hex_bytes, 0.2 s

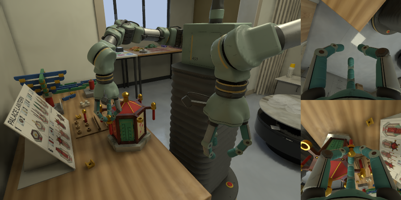R -170 340 593, -3 100 3, -94 -4 34, 14, tips 0 -13 146, 13 8 146, -14 8 146. L 165 292 340, 0 100 0, -9 0 100, 40, tips 0 28 146, 24 -14 146, -24 -14 146. Base. Camera 532, -1 41 91, 100 2 0

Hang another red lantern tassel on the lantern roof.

800800800800800800F0780075F8878C38658EC7468728EA800800800800800800B80800800800800800800800800800800800800
